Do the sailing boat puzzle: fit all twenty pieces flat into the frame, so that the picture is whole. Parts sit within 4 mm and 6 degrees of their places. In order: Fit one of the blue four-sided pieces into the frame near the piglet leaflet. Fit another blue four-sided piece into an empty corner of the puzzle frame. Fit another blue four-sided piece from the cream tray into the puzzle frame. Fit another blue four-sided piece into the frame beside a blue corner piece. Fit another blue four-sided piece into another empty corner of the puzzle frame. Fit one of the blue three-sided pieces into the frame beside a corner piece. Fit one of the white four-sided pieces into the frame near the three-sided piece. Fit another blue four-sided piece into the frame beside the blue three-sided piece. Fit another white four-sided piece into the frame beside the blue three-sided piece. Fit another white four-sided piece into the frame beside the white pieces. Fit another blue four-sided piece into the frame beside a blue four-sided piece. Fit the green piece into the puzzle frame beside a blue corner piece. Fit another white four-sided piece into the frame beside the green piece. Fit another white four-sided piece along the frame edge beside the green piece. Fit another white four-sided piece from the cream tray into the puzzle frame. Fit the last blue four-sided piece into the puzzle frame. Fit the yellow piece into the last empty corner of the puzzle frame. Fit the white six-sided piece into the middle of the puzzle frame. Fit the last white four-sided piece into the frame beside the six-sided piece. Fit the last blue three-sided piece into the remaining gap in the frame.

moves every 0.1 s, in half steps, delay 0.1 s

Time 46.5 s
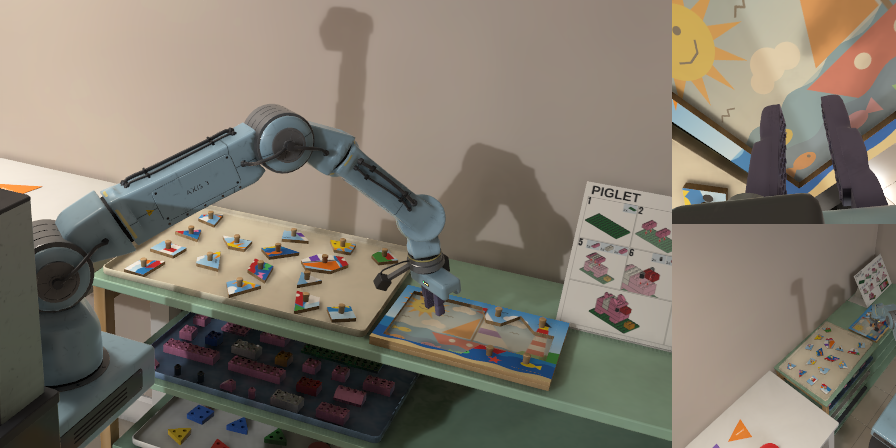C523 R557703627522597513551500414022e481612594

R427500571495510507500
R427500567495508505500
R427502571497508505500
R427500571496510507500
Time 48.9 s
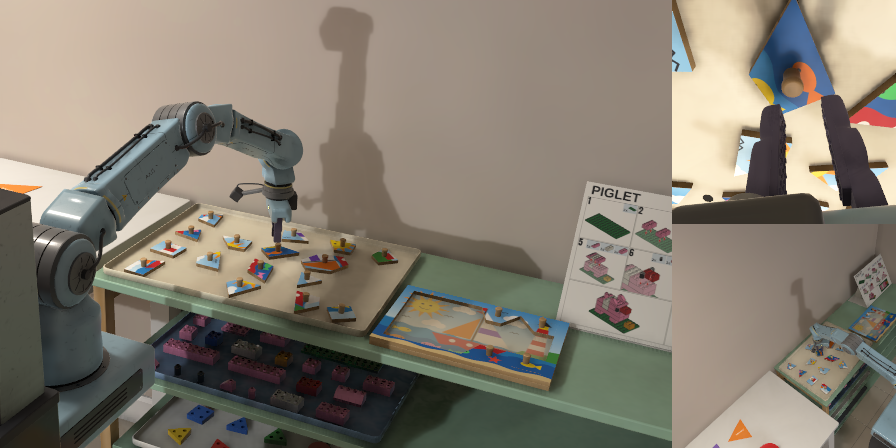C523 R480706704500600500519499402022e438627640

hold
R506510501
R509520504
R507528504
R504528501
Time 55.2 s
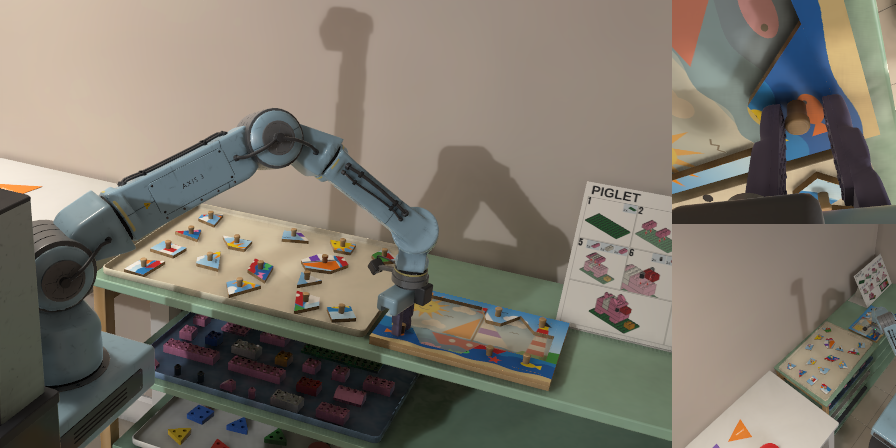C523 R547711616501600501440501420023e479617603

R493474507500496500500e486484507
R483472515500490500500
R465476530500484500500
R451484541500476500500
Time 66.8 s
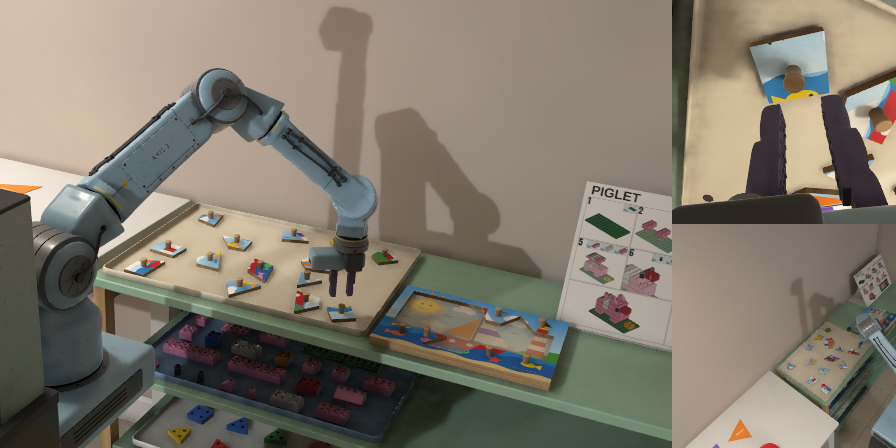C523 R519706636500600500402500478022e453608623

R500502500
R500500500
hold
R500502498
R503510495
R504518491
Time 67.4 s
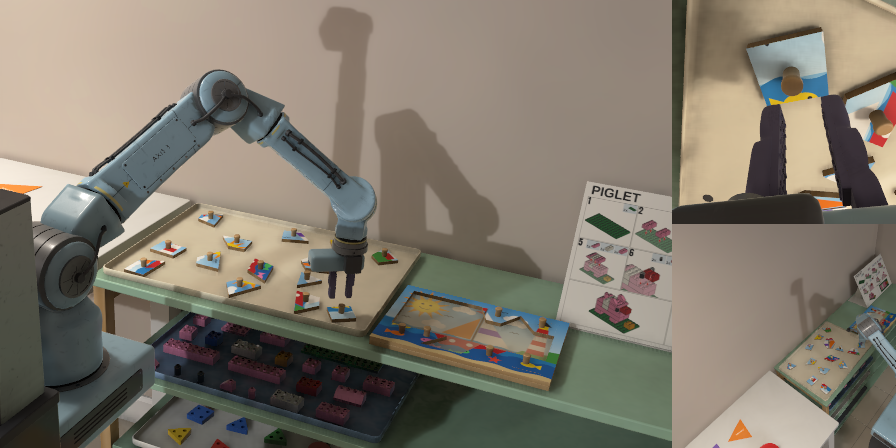C523 R519707636500600500402500478022e454609623

R504526493
R503528496
R502522500
R500512500500498500488
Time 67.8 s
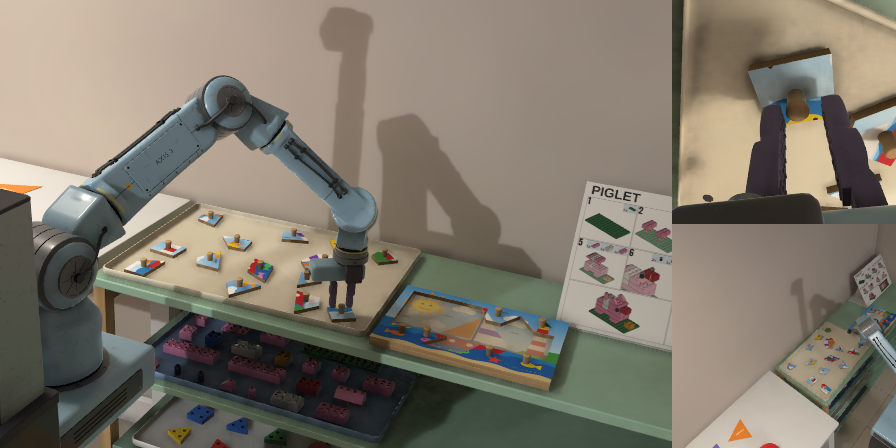C523 R520712635500600500402500478022e456612624

R498506500
hold
hold
R500498500
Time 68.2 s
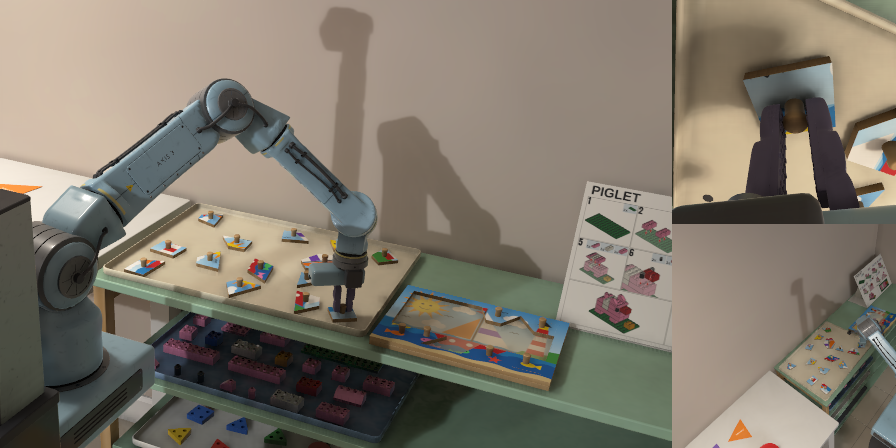C523 R520713635500600500403500478013e456612624

R500490500500500500497
R500476500502500498497
R502462500500498500506
R504454501500496500500
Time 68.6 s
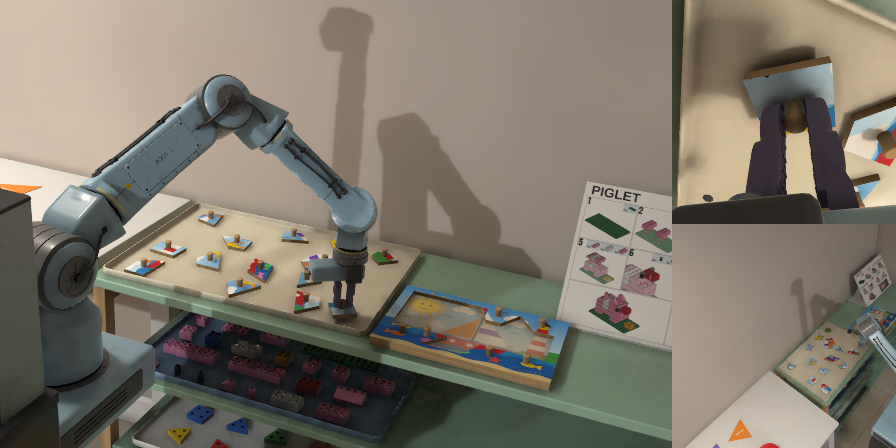C523 R520708634500600500403500477013e455609623

R506458499500486500500
R509468496500474500500
R517484497500458500500
R521496496500446500500
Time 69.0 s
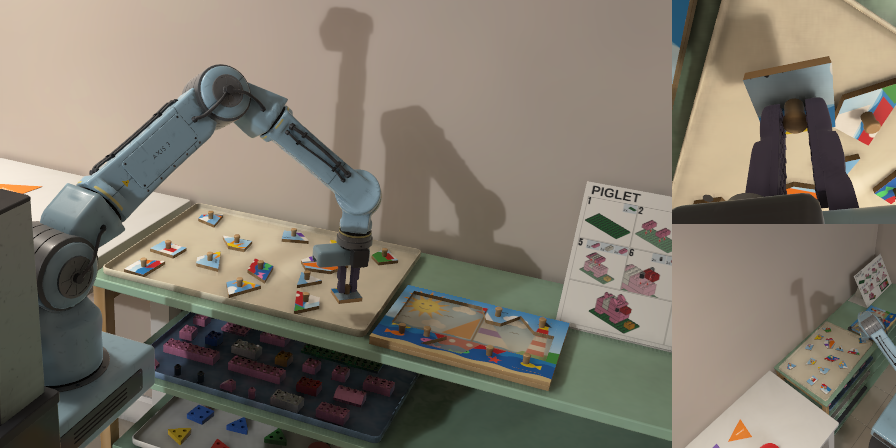C523 R522701634500600500409500458013e456605619

R525500495500436500500
R528500493500430500500
R530498494502428500500
R530498492502426500500
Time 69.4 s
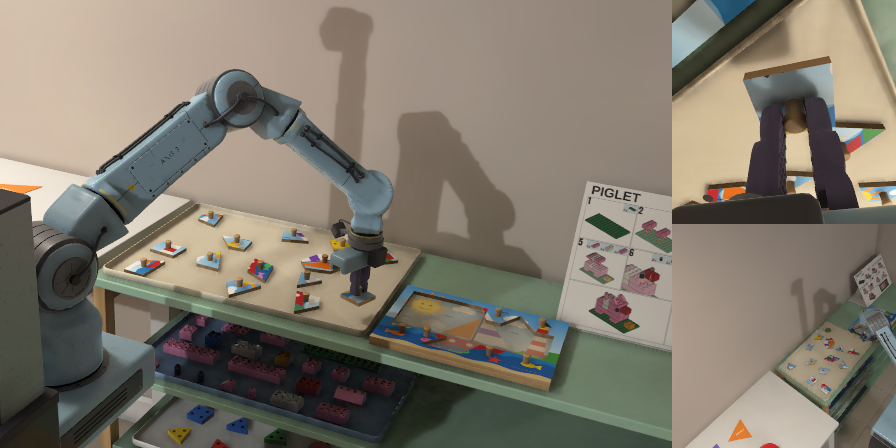C523 R529701632500600500448500414013e463605613

R528500491500426500500
R528500493500428500500
R530500494500428500500
R530500492500428500500
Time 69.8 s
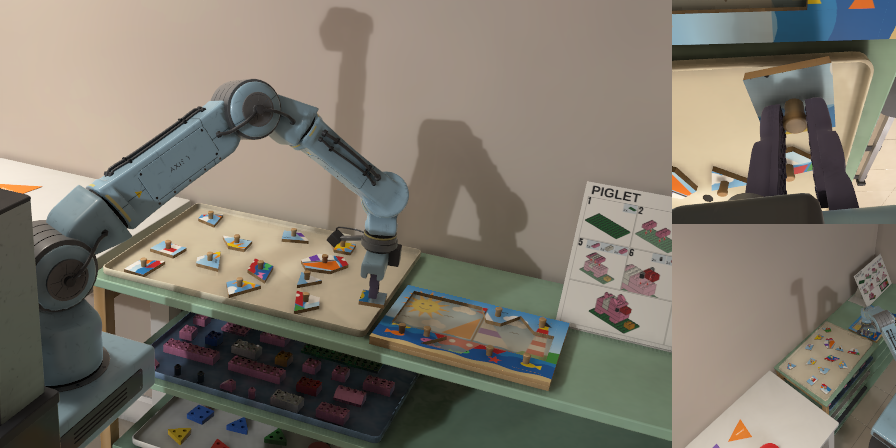C523 R534701631500600499494499400013e470607606

R530502494500426498500
R530500494500428498500
R530500494500428500500
R530500494500428500500
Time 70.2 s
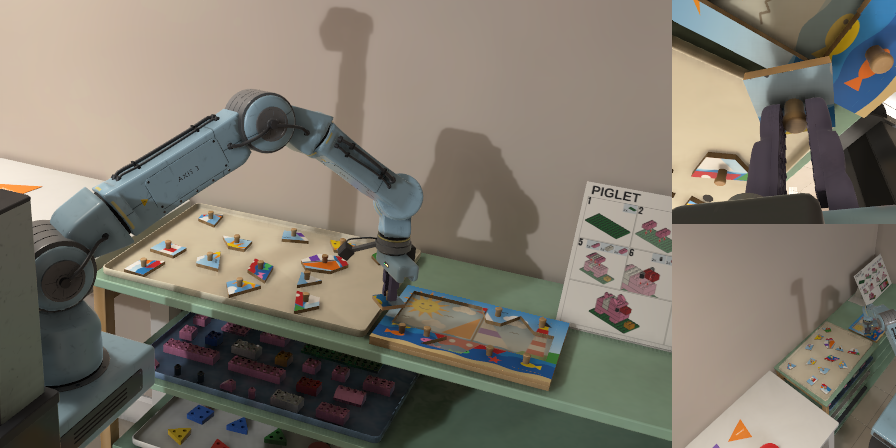C523 R541701629501600499548499412013e476610600

R529500496500428500500
R529500496502432498500
R525504497502442498500
R519508496500452500500
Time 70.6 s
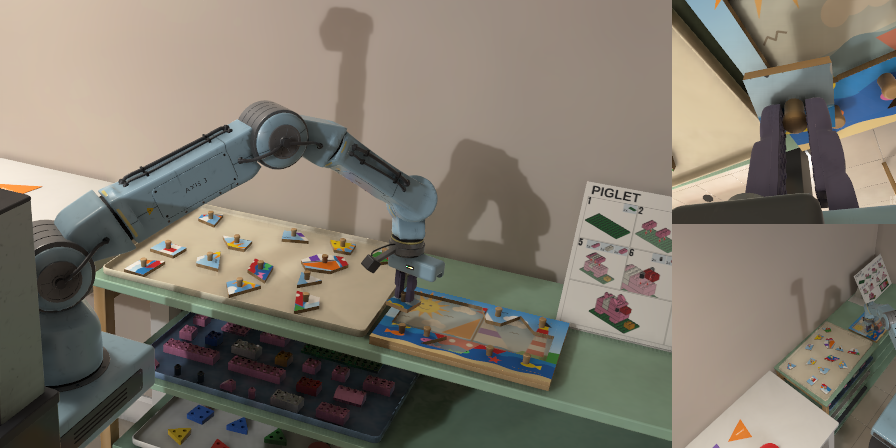C523 R547702628502600500585499447013e482614595

R513512498500468500500
R509512498500482500500
R502506498500492500500
hold
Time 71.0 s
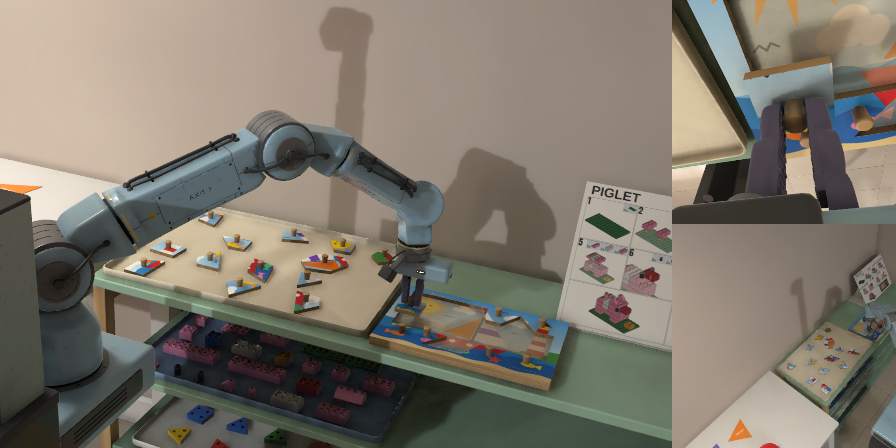C523 R549704628501600500593499463013e484617594

R500500500
R500500500500500500500
R500502502
R500510500
R500520500
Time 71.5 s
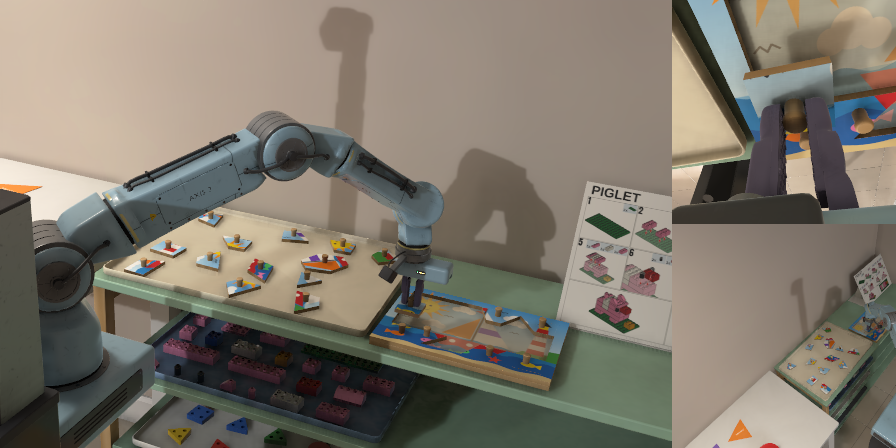C523 R549705628501600500593499463013e484617594

R500522500
R500520500
R500516500
R500514500
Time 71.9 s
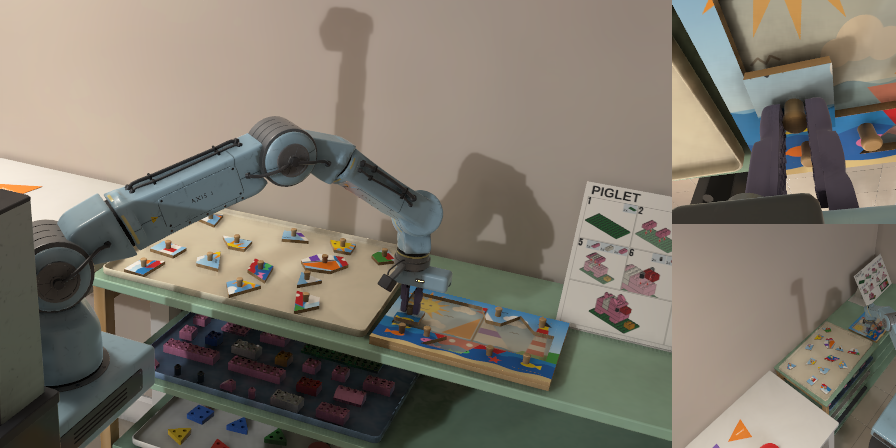C523 R549709628501600500593499463013e485620595

R496510497
R493508496
R493506496
R498506500500500500510
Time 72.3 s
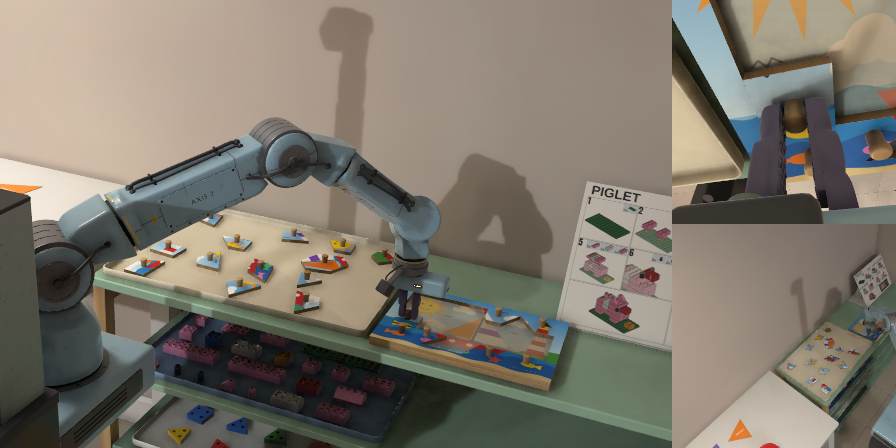C523 R548711627502600500593498463013e485619595

R500504500500500500509
hold
hold
R500498500
R498496502
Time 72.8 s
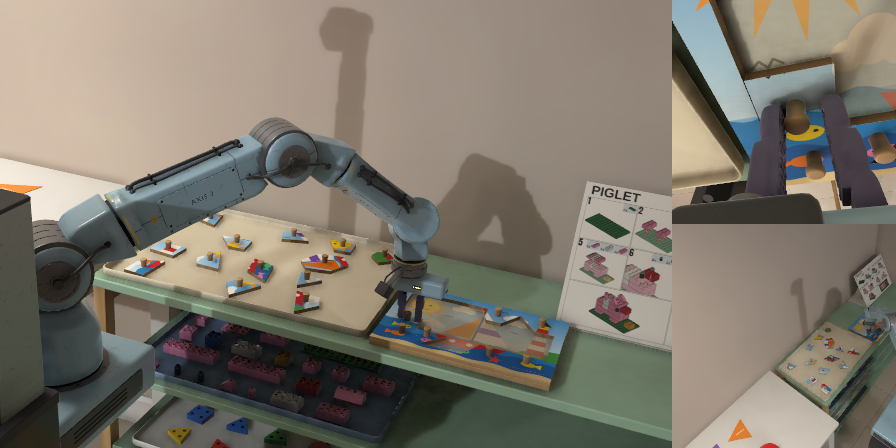C523 R548712627502600500593498463022e485620595

R496494501
R498488502
R498482502
R493474505500496500500
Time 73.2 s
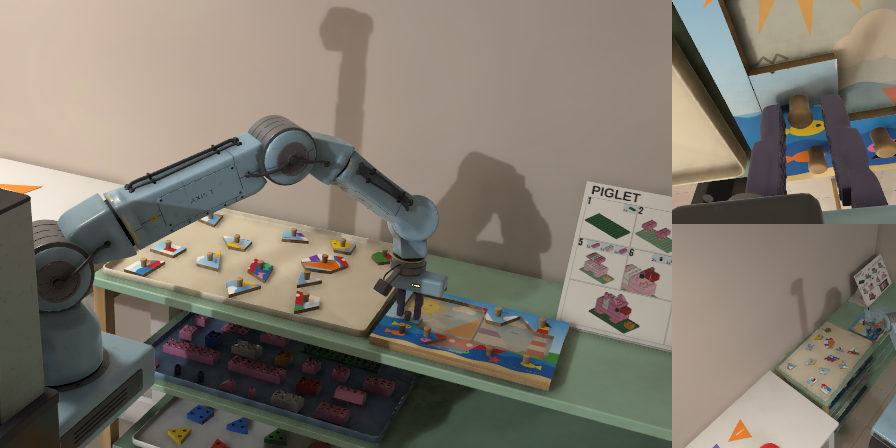C523 R547709628502600500593498463022e484618595

R484470509500492500500
R469474520500486500500
R453486531500480500500
R438494543500474500500
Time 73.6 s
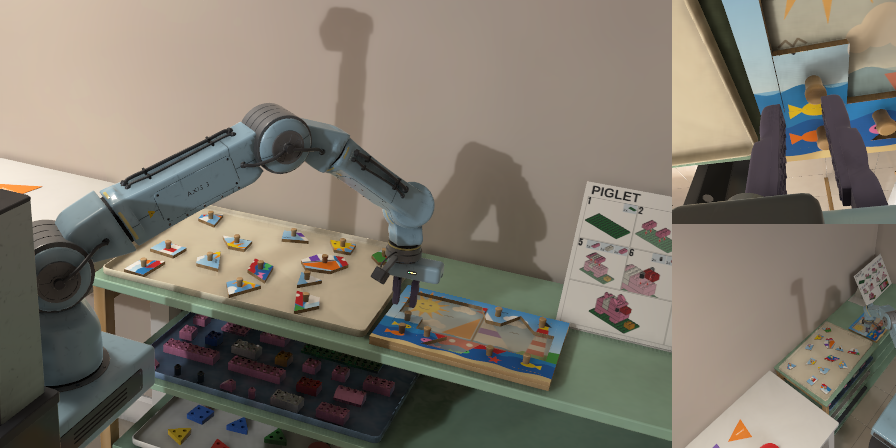C523 R541704632502600500596498473022e480611596

R425498550500468500500
R418500553500466502500
R416500555500464502500
R418498553500464500500
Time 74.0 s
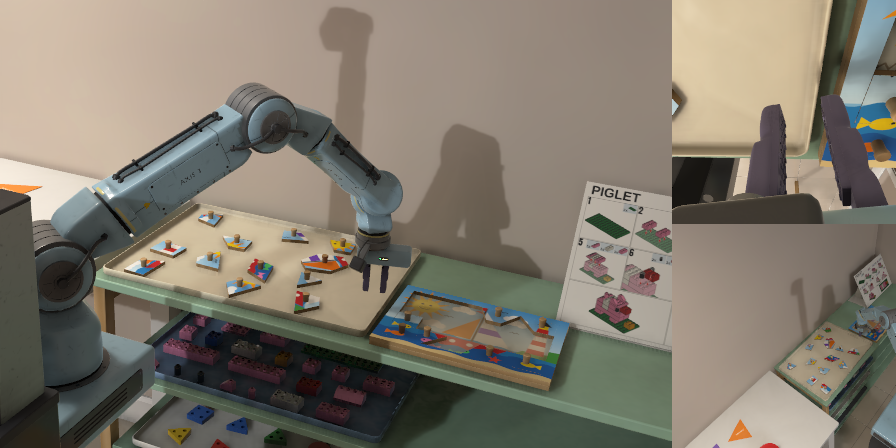C523 R526704642501600500600499494022e473605601

R416500553500464500500
R416500555500464500500
R416500555500464502500
R416500553500464502500
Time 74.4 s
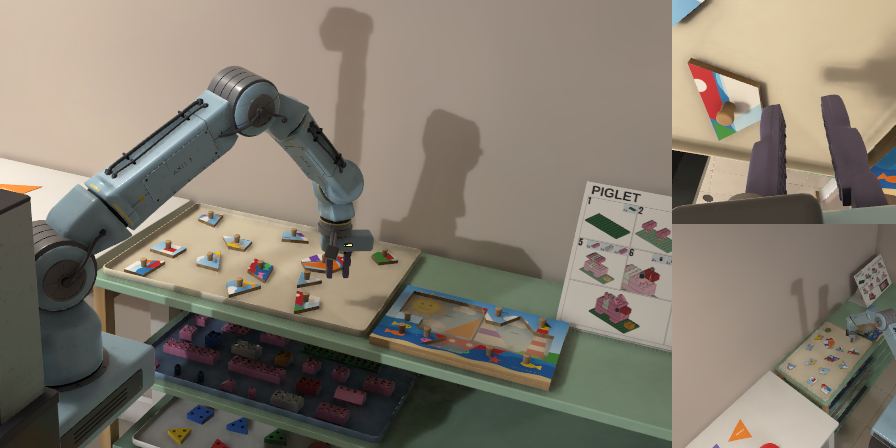C523 R505704656501600500597499526022e465601607

R418500553500464500500
R416500555500464500500
R418500553500466502500
R425500546500468502500
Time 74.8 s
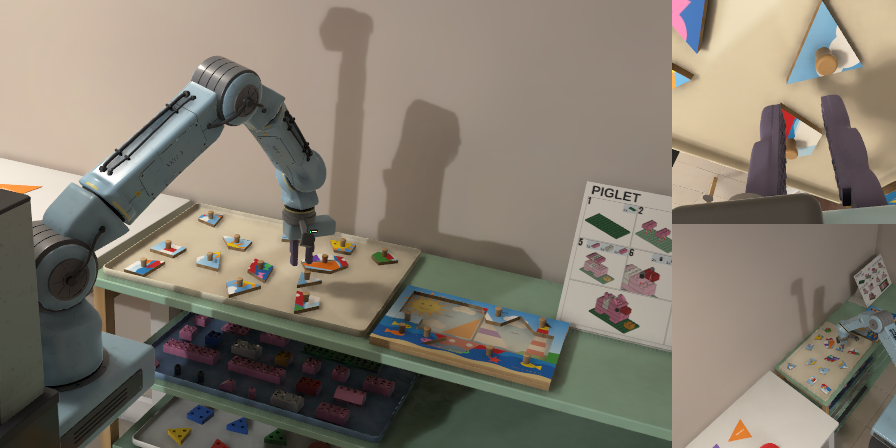C523 R489704666501600500588499548022e457599613

R433500542500470500500
R449504533500478500500
R465510524500484500500
R479514514
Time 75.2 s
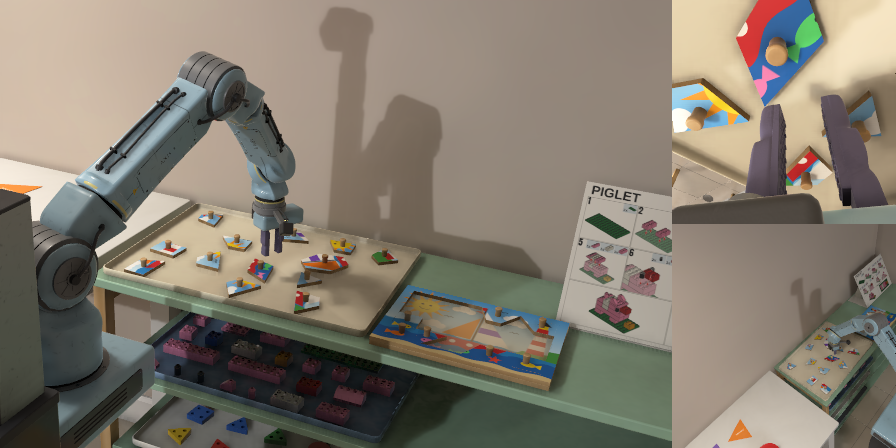C523 R476704675500600500576500565022e452600618

R491512506502498500500
R498508502
hold
hold
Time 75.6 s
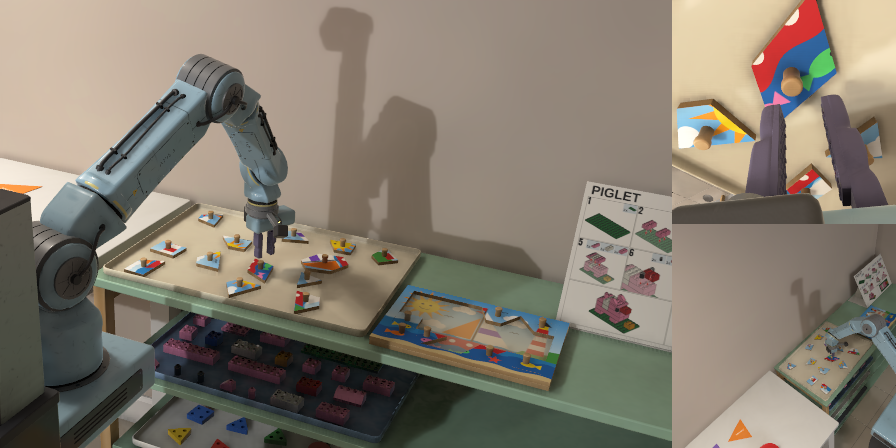C523 R474707676500600500575499567022e452601619

hold
R497510504
R493520505
R493528505
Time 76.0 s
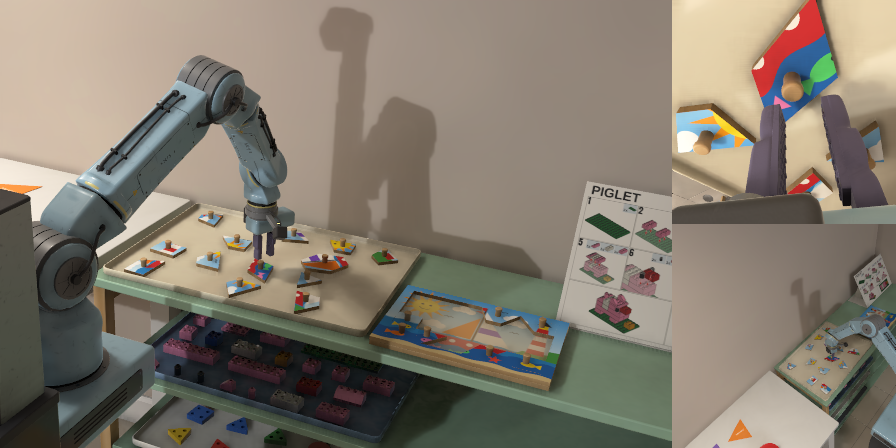C523 R473709677500600500575500567022e452603620

R496528501
R500522500
R500512500500500500488
R500506500
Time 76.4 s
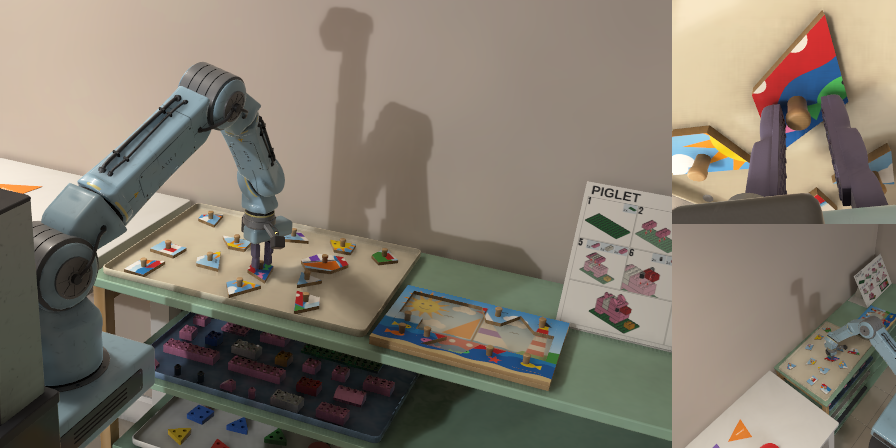C523 R472713677500600500575500567022e453606622

hold
hold
R500498500
R500488500500500500497
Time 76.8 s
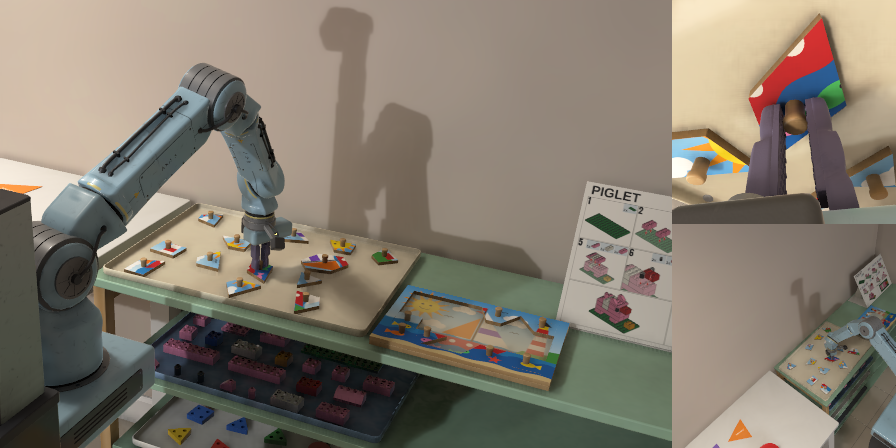C523 R472714677500600500575500567013e453606622

R502474500500500500497
R502460498500500500506
R507452495498502500500
R519456487498510500500
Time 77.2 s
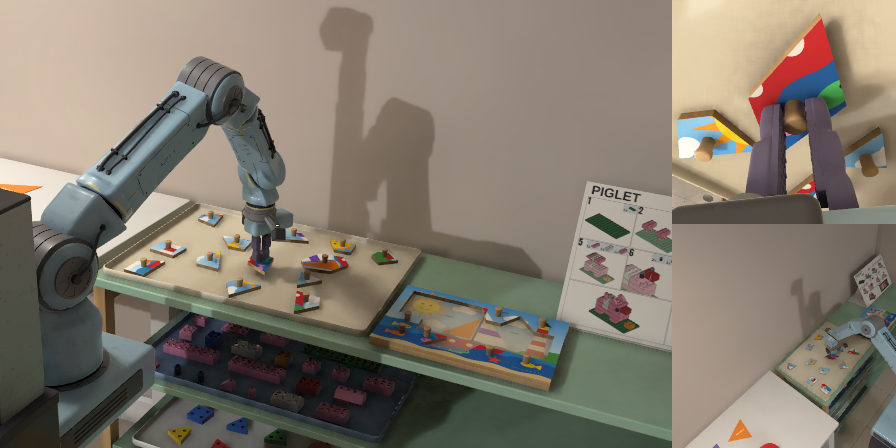C523 R473706676500600500575500566013e451601619

R535468476500518502500
R555484462500528502500
R571496449500538500500
R584500439500544500500
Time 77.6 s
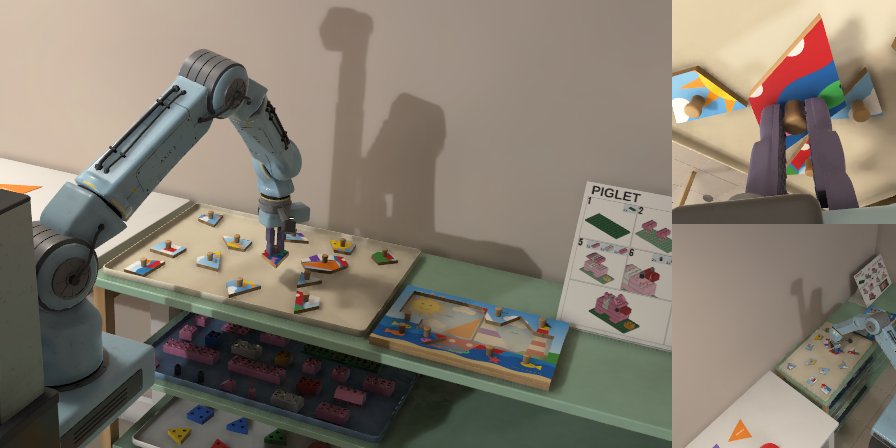C523 R487701667500600500589500545013e455598613

R595500433500550500500
R597500432500552500500
R597500432500550498500
R597500432500550498500
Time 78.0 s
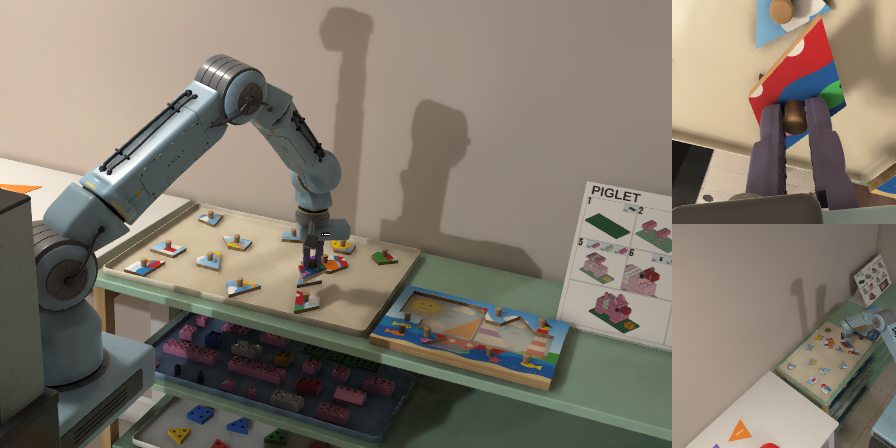C523 R508701651500600500600500508013e464598606

R598502430500550500500
R598502430500550500500
R597500432500550500500
R600500430498552500500
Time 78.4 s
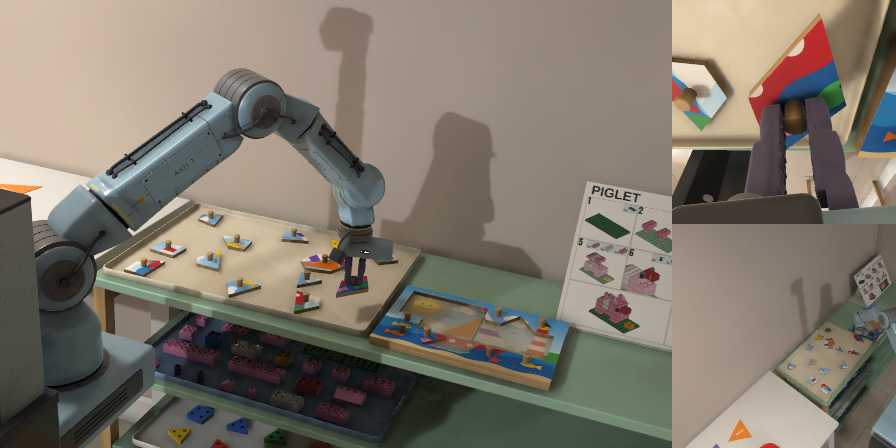C523 R527701638500600501597500475013e473603599

R600502430500552500500
R595500433500550498500
R595500431500550498500
R595502433500550500500
